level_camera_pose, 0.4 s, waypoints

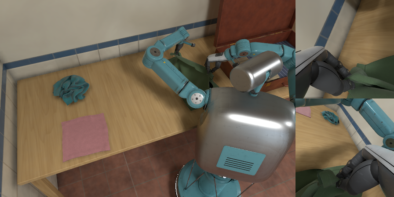R 349 889 918, -12 99 -3, -90 -10 43, 0, tips 13 36 124, 21 47 125, 4 47 126. L 198 982 1200, -17 98 -5, -15 -7 -99, 0, tips 16 -35 125, 21 -50 125, 8 -50 125. Base. Camera 1115, 0 78 63, 100 0 0
R587722480488599497410490543000t500500500i500500500m500500500 L550745550483598495485493401000t500500500i500500500m500500500 B500500500

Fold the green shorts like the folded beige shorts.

R595729483485599496413488548000t506533484i496478488m501489493 L552750551478597494486490402000t503464483i497523488m498510494
